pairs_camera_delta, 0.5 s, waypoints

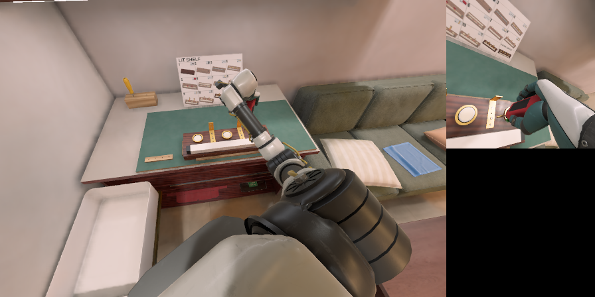R 106 -180 758, 7 63 78, 31 -75 58, 34, tips 19 23 124, 22 72 125, 4 72 126, -12 68 122, -28 87 110. Base. Head -38 52. Camera 711, 0 -61 -79

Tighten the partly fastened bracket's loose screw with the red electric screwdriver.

position x=-9 y=+3 z=+2 rotation rx=-0.3 ry=+2.0 rz=+1.5 grip=-15 thumb thumb_x=-4 thumb_y=+42 thumb_z=-19 index index_x=-2 index_y=-23 index_z=-8 middle middle_x=+1 middle_y=-13 middle_z=-5 ring ring_x=+1 ring_y=-10 ring_z=-3 little little_x=+0 little_y=+0 little_z=+0 | base forward=+0 left=+0 turn_left=+0.0 | head pan=+0.1 tilt=+0.0
